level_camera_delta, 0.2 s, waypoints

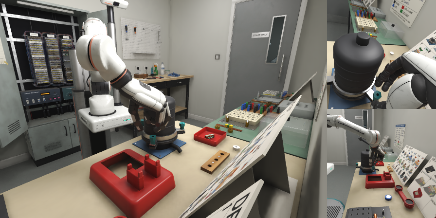R -53 231 563, -5 97 26, 98 0 19, 34, tips 21 39 177, 33 94 178, 9 94 178, -14 57 94, -31 56 84. Base. Camera 361, 0 29 96, 100 -1 0

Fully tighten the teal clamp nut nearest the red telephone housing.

R513517499501485500501t500500500i500500500m500499500r500500500l500500500 B500500500
